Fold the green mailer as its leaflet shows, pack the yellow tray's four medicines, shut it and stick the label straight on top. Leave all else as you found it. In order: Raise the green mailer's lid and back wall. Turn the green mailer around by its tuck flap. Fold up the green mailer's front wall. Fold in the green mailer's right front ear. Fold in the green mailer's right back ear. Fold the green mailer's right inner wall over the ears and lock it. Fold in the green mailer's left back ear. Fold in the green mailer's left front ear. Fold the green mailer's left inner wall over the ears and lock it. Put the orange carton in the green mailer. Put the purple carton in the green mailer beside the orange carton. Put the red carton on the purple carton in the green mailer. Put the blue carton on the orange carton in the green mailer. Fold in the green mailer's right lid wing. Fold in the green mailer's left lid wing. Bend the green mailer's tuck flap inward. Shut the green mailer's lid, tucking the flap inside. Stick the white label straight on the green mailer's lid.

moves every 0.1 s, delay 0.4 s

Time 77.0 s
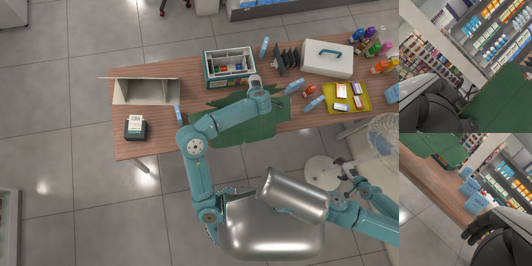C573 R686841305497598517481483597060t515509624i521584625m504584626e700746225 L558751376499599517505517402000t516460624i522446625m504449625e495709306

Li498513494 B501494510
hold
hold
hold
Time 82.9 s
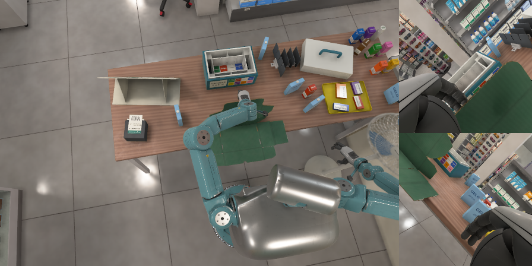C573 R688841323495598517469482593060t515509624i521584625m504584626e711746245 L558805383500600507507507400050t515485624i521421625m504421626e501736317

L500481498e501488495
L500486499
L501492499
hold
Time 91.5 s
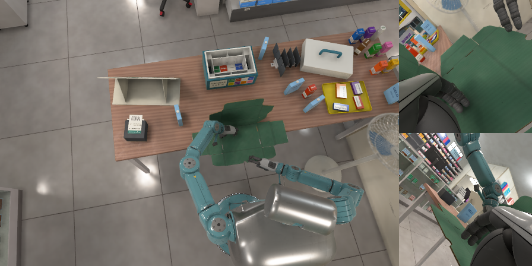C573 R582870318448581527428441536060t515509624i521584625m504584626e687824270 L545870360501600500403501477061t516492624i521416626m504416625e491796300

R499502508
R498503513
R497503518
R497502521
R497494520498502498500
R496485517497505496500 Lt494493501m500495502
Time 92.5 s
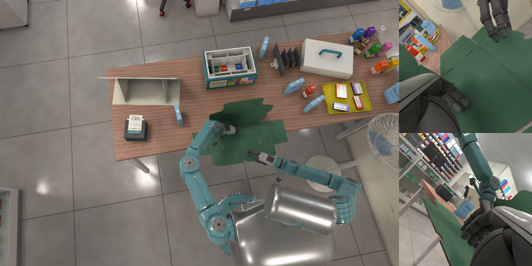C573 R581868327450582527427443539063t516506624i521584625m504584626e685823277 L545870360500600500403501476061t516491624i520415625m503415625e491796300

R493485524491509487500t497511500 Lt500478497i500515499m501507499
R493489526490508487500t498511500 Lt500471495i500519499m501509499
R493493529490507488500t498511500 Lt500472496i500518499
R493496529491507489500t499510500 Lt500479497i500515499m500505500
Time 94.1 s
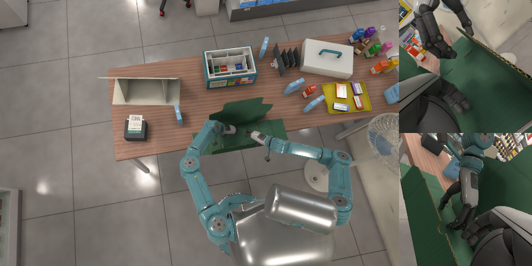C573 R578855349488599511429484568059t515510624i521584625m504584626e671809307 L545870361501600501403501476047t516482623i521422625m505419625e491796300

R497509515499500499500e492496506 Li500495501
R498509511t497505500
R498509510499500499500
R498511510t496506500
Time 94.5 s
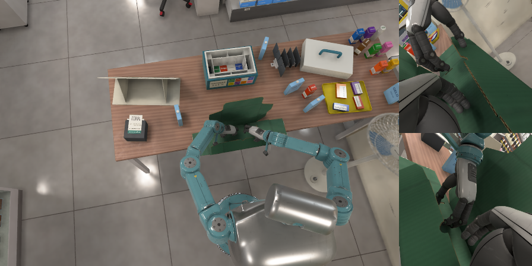C573 R577858357491599508427487567058t517511624i521584625m504584626e667808310 L545870361500600501403500476047t516482623i521421624m505418624e491796300

R499512511 Lt499508501
R500513510
R501513509501499500500t494511499
R501512506t494512499
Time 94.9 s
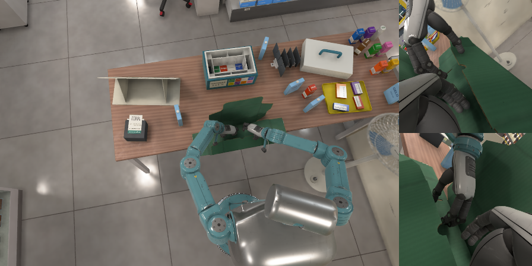C573 R576860360492599507427490567062t517507624i521584625m504584626e664806313 L545870361500600501403501476048t516482623i520422625m504417625e491796300

Rt493514499
Rt493514499
Rt492515500
Rt492515500
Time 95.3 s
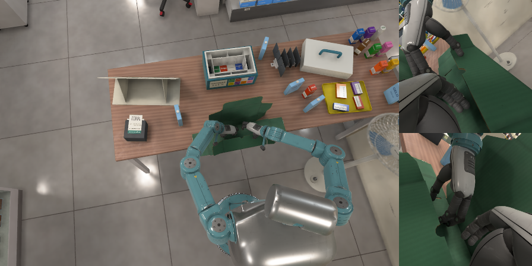C573 R575861362493600506427491567064t518505624i521584625m504584626e662806314 L545870361500600501403501476049t516482623i520421625m504417625e491796300

Rt492516499
hold
hold
hold
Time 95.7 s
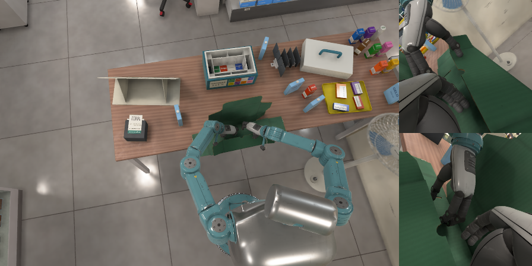C573 R575861362493600506427491567062t516507624i521584625m504584626e662806314 L546870361500600501403501476050t515483623i520419625m504417625e491796300

Rt497511500
Rt498511500
hold
hold
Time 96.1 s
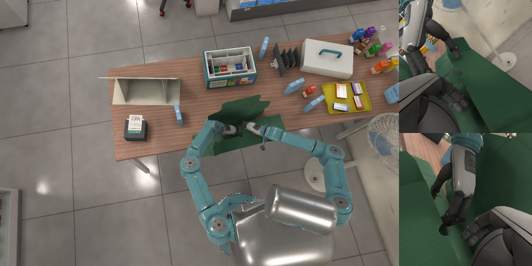C573 R575861362493600506427491567058t513511624i521584625m504584626e662806314 L546870361500600501403501476052t515484624i520418625m504417625e491796300

Rt499510500
hold
Rt500509500
Rt500509499
hold
hold
Rt500508500
hold
hold
Rt501508500
hold
hold
R501510502500500501500
Rt501507500
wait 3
Rt501506500
hold
hold
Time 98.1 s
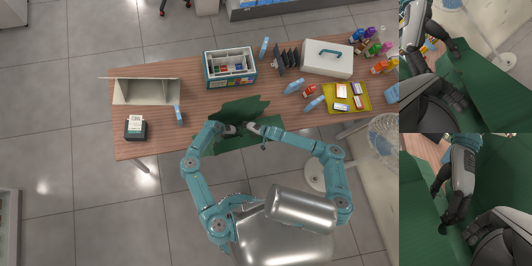C573 R575861363493600506426491567059t515510624i521584625m504584626e662806314 L546870361500600501403501476052t515484624i520418625m504417625e491796300

hold
Rt501505500
hold
hold
Rt502505501
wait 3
R501510502t500505500
hold
Rt499505500
Rt499505499
hold
Rt498505499
hold
hold
Rt498506500
hold
Rt497506501
hold
hold
Rt497506500
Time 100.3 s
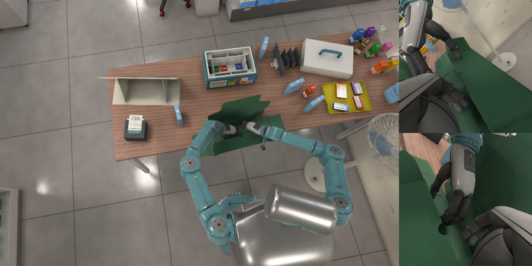C573 R575861363493600506426491567060t516509624i521584625m504584626e662806314 L546870361500600501403501476052t515484624i520418625m504417625e491796300

hold
hold
hold
hold
Rt497506500
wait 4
R502503499501497501500t498506500i500497500m500496500
R503496494502494502500t499509500i500495500m500495500
R505489488503494503500t500504500i500495500m500495500
R506486481503495504500t499504500i500495500m500495500
R507489476503497505500t499499500i500495500m500495500
R507495474503498505500t500503500i500498500m500499500
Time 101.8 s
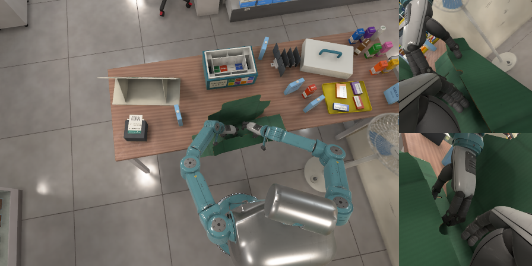C573 R576861362493600506425490565056t516511625i521583625m504583626e662806314 L546870361501600501403501476052t515484624i520418625m504417625e491796300

R506499476504497505500t500506499i500498499m500500499
R505501481504496506500t500509498i500496499m500498499
R503502490t500509498i500494499m500496499
R501502497t499500500i500500501m500499500
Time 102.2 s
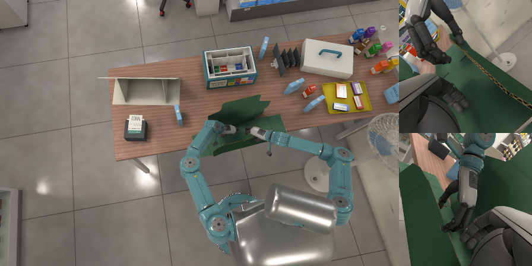C573 R578855353487599511422483560047t515514625i521576625m504576626e670805310 L546870361501600501403501476052t515484624i520418625m505417625e491796300

Rt500507500i500496500m500498500
R499501502500500500500t500497501i500502501m500500501
hold
Rt500495500
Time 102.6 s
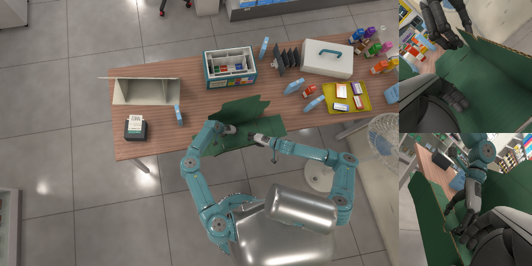C573 R580855346480597514421475556035t516523623i521572624m504574625e677808304 L546870361501600501403501476052t515484624i520418625m505417625e491796300

Rt500497500
Rt500499500i500501500
R499502502
R499503501
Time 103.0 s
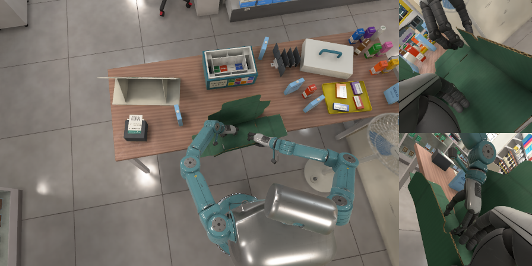C573 R580855346480597515421475556038t515521624i521573626m504574625e678808304 L546870361501600501403501476052t515484624i520418625m505417625e491796300

hold
hold
hold
R500501502499501501500t500505501i500495500m500495500 L496514495t500490500i501509500m500510500
R501502502499502501500 L496507495t501477496i501518498m500514499
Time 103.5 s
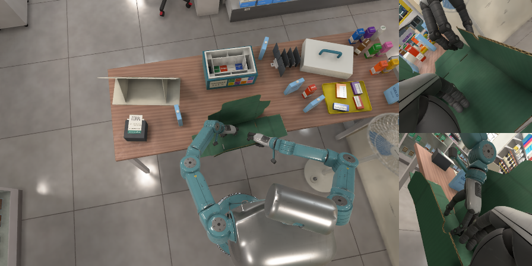C573 R580855346480597515421475556040t515519624i521574626m504574626e677808304 L546870361501600501403501476052t515484624i520418625m505417625e491796300

R502502501498504502500t500501500i500498500m500499500 L497491495t503464490i500528495m500518497
R502502500498505503500t500507498i500496499m500499499 L498472497t504465487i500528493m500514496e485480500
R503502500498505503500t500502500i500499500m500499500 L500455498500497499500t503476490i500519494m500513497e480470500
R503502500498505503500 L500454495500494498500t498523508i501488504m500496503e477471496
R502503500498505503500 L499468492500489496500
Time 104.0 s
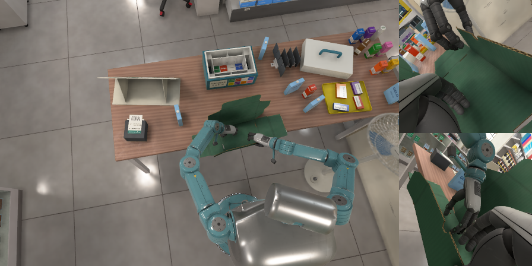C573 R580855346479597514422475558034t516522625i521571626m504571626e678809303 L545870361500600500403500477040t515478623i520421625m505425625e490796300

R502503500498504503500 L499483490500485494500
R502502499499503502500 L499493492499488495500t499510502i500496501
hold
R500501500
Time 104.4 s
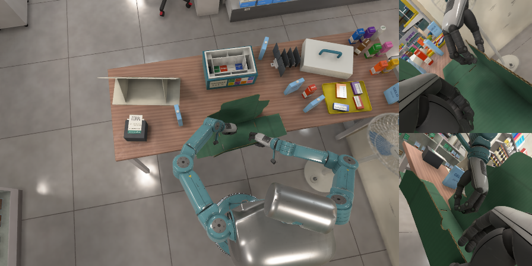C573 R581856346476596513428473564029t516525625i521569626m504570625e679811301 L545854359501600500404501473000t517452617i521441622m505439622e482786299

hold
R500500499 L500500499500498499500
R501500499499501501500 L500499497500495498500
R502500499499502501500 L500499495500494498500
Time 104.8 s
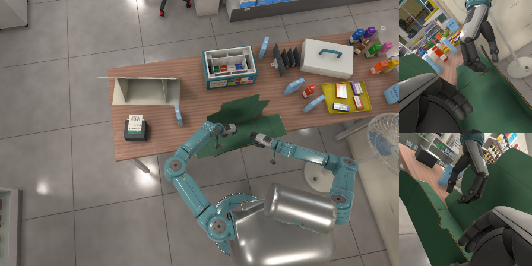C573 R581856346474596513432472567030t516525625i521569626m504569626e679812299 L545849356507600500409507458029t515475624i521431625m504431625e475782295

R501500499499502501500 L500500495500493498500
R501501499499503502500 L500500494500490496500
R502502500499504503500 L499500491500486495500
R503502500498505503500 L499500488500484494500
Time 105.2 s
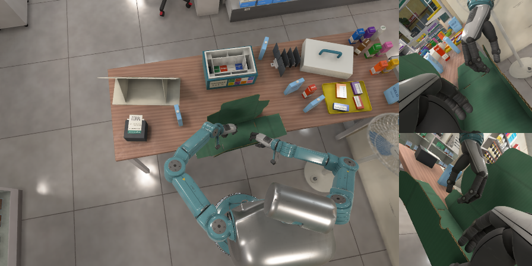C573 R581856346473596512432472568030t516525625i521569626m504569626e679812299 L545849355509600501411508455030t515476624i521430625m504431625e474782294

R503501500498505503500 L500500487500483494500
R502502499498505503500 L501501487500483493500
R502502500498505503500 L501500487500483493500
R502502500498505503500 L500500488500482493500
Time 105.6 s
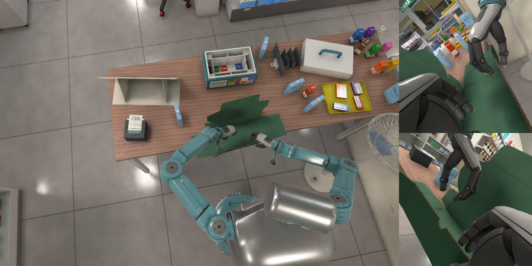C573 R582857346471595512436472571030t516525625i521569626m504569626e680814297 L545849353513599502419512442030t515476624i521430625m504431625e470779292

R503502500498505503500 L499500489500482493500
R503502499498505503500 L499500489500482494500
R503502500498505503500 L500500488500483494500
R502502500498505502500 L500500488500483493500
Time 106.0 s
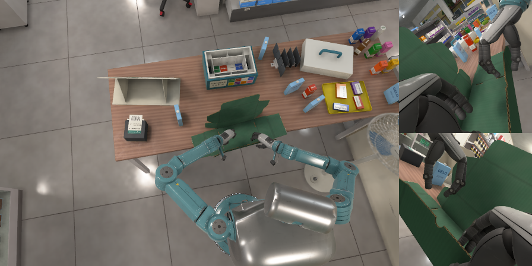C573 R583857345468594511443471577030t516525625i521569626m504569626e681816295 L545849347522597507437519425030t515476624i521430625m504431625e465782285

R502502500498505502500 L500500488500482493500e499520484
R502502499498504503500 L500500488500482494500
R503502500499504503500 L500500488500483494500
R503502500498505503500 L501501488500483494500
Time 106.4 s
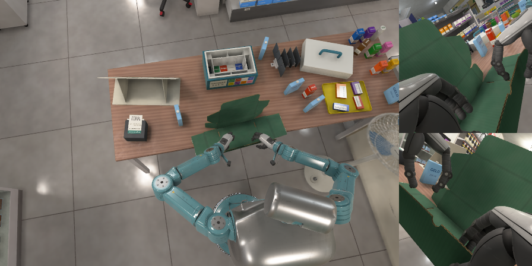C573 R584858345464593511450471582030t516525625i521569626m504569626e681818292 L545849342528595513461524411030t515476624i521430625m505431625e461794276

R502502499498505503500 L501501488501483494500
R502502500498505503500 L501501488501483494500
R503502500498505503500 L502503489500483493500
R503502500498505503500 L504508493500485494500
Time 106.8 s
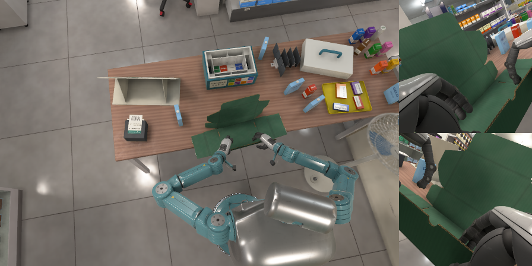C573 R585858345461592511457471585030t516525625i521569626m504569626e681820289 L545848338533592521487526404030t515476624i521431625m505431625e462803270

R503502500498505503500 L506514499500490497500
R502502499498505503500 L508520504500496499500e512512503
R502501500498505503500 L509521506500499500500
R502502499498504503500 L507518507
